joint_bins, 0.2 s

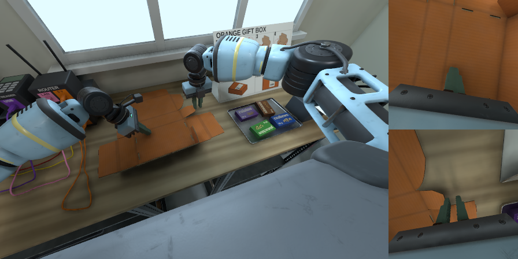R joints 120 25 -102 73 94 -82 43, 607 -176 38, 0 -3 -100, 6 -100 3, 14. L joints 99 31 -78 91 88 -71 -32, 542 63 18, 2 -43 -90, -100 -3 0, 0. Torso joints 401. Base. Head -18 53. Camera 185 -24 448, 57 -19 -80, -31 -95 0

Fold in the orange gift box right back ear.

132 124 131 128 130 123 132 37 128 128 128 128 128 128 128 1 128 128 128 128 128 128
